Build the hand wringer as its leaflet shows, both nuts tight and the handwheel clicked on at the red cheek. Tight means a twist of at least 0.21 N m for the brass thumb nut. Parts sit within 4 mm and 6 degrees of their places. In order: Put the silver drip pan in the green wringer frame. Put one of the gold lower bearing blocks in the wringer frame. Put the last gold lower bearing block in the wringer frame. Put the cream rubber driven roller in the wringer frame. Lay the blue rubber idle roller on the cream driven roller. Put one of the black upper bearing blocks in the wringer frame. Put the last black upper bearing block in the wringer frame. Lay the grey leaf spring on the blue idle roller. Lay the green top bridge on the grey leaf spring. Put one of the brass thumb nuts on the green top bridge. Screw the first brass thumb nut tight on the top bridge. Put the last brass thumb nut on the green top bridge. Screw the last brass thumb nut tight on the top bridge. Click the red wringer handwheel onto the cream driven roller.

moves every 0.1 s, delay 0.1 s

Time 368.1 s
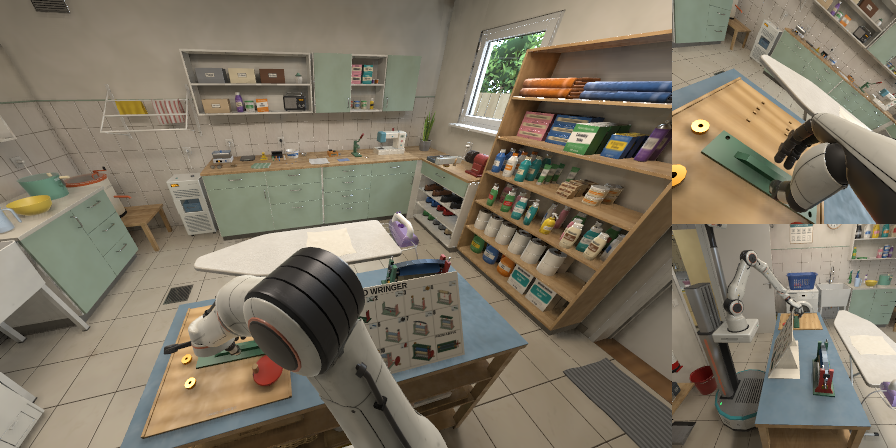C532 R413689359501600500479500598029t521541677i534591679m509591678r486557594l470555585e489553290

R501513499
R501509499
R501505499
hold
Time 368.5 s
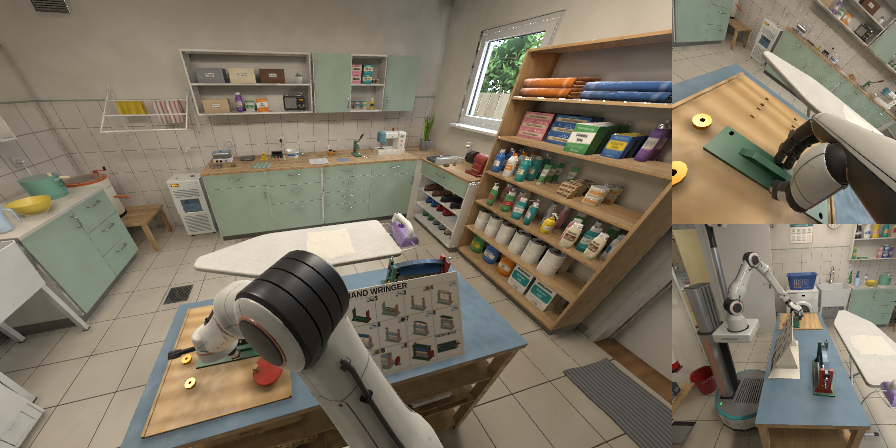C532 R413695359500600500479500598029t521541677i534591679m509591678r486557594l470555585e485555292

hold
hold
Rt500506500i500493500m500495500
hold
Rt500506500i500493500m500495500
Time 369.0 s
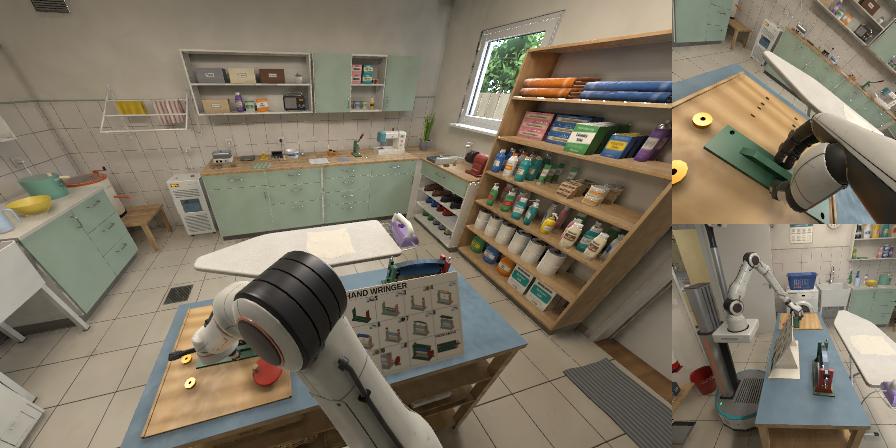C532 R413696359500600500479500598026t521542677i534590679m509590678r486557594l470555585e485556292

Rt500506500i500493500m500495500
Rt500505500i500498499m500495500
Rt500506500m500495500
Rt500502499i499495499m500499499
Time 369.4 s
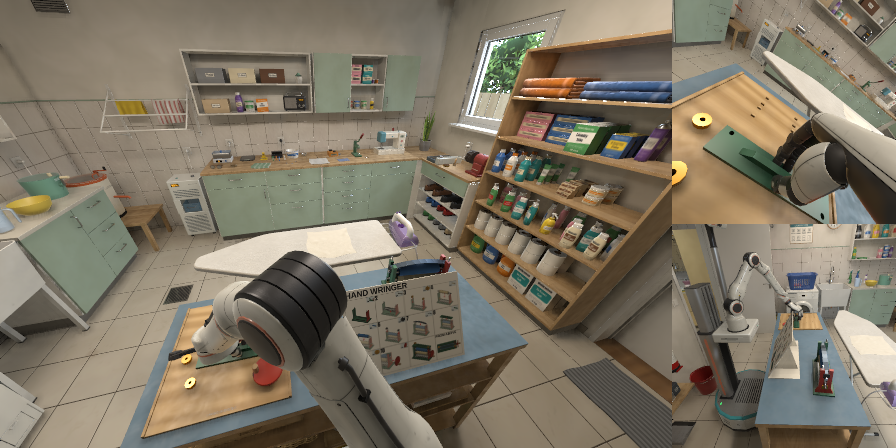C532 R412696359500600500479500598012t521550677i534583679m509583678r486557594l470555585e485556292

Rt501509497i499491499m500496498r500501498l500500498
Rt502516494i498488497m499492496r500500496l501500496
Rt502522492i498487495m499490495r500500496
R502493500r500500496l501501496
